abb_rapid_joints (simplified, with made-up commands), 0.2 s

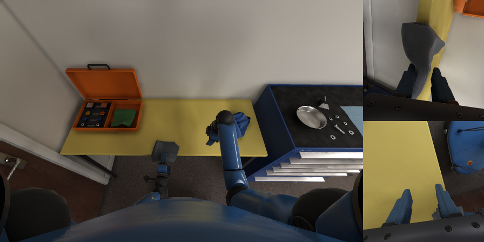R joints -3 6 100 9 -104 -74, 472 -159 112, 3 15 -99, -99 17 0, 46. L joints -45 -21 81 -91 -41 22, 403 101 16, 93 0 -36, 36 0 93, 33. Torso joints 774. Base. Head 0 57. Camera 100 0 887, 54 0 -84, 0 -100 0
T_ROB_R: MoveAbsJ [-3.4,5.5,100.5,8.8,-103.9,-74.5], v10, fine, tool0;
T_ROB_R: g_MoveTo 46.3;
T_ROB_L: MoveAbsJ [-44.8,-21.0,81.3,-91.4,-41.0,21.7], v10, fine, tool0;
T_ROB_L: g_MoveTo 32.5;
Set_torso [774.4];
Set_base [0.0,0.0,0.0];
Set_head [0.0,57.4];

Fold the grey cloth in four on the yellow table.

T_ROB_L: MoveAbsJ [-42.9,-20.2,80.7,-92.1,-39.3,21.4], v50, fine, tool0;
Set_base [0.1,0.0,0.0];
